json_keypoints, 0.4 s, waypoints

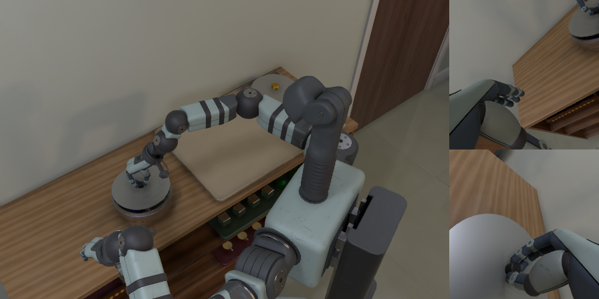R 596 34 101, 0 0 -100, 85 53 0, 10, tips 13 24 104, 21 46 105, 6 46 105, -8 36 47. L 421 351 240, -1 0 -100, -100 6 1, 81, tips 13 10 103, 18 -89 104, 3 -89 105, -11 -90 102. Base. Camera -144 723 1310, 36 -58 -73, -85 -53 0
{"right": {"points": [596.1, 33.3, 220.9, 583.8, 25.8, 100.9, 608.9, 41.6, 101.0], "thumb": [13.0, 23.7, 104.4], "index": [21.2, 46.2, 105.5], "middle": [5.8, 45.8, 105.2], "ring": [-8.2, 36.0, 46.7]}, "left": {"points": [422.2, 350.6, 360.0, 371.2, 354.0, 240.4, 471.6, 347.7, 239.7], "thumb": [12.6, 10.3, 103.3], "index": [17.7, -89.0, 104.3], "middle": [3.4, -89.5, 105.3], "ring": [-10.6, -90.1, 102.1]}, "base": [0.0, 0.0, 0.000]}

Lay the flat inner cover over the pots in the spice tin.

{"right": {"points": [597.5, 34.6, 203.2, 589.2, 29.7, 83.1, 606.2, 40.3, 83.2], "thumb": [16.0, 38.8, 100.2], "index": [18.0, 36.1, 101.4], "middle": [5.1, 42.3, 103.7], "ring": [-8.1, 35.5, 47.0]}, "left": {"points": [422.3, 350.3, 360.0, 371.3, 353.8, 240.4, 471.7, 347.5, 239.7]}}
